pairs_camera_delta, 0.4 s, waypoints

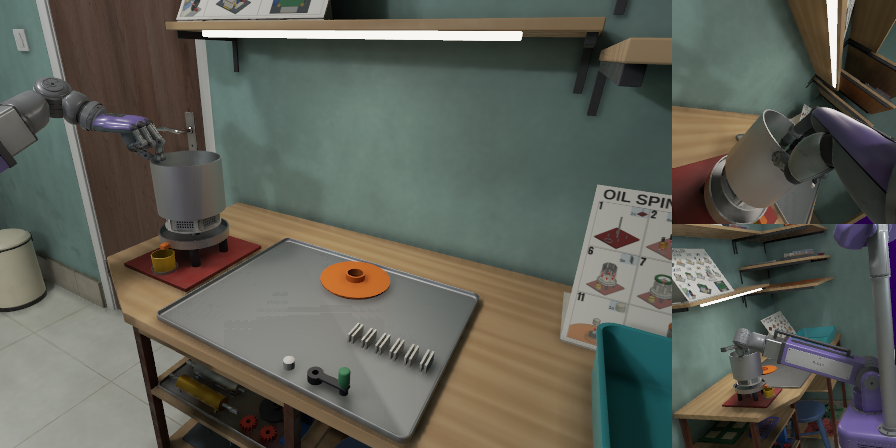R -416 -151 930, 41 83 36, 91 -39 -13, 0, tips 20 45 120, 22 59 121, 5 55 119, -8 32 78, -18 33 70. Base. Camera 484, 3 -92 -39

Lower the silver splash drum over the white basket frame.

position x=-1 y=+33 z=+14 rotation rx=+0.4 ry=+0.3 rz=-0.8 thumb thumb_x=+3 thumb_y=+29 thumb_z=-19 index index_x=-2 index_y=-18 index_z=-7 middle middle_x=+0 middle_y=-13 middle_z=-8 ring ring_x=+0 ring_y=+0 ring_z=-1 little little_x=+0 little_y=+0 little_z=+0 | base forward=+0 left=+0 turn_left=+0.0
